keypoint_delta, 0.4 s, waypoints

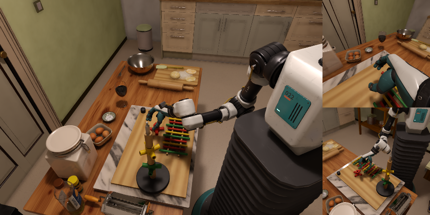R -69 763 700, -53 82 -20, -38 -2 92, 51, tips 15 14 125, 24 79 126, 7 80 125, -10 40 66, -21 39 59. Base. Camera 1712, -2 69 73, 100 3 0

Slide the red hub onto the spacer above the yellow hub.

R517557523459500553525500572t500500500m500500500r500500500l500500500 B500500500
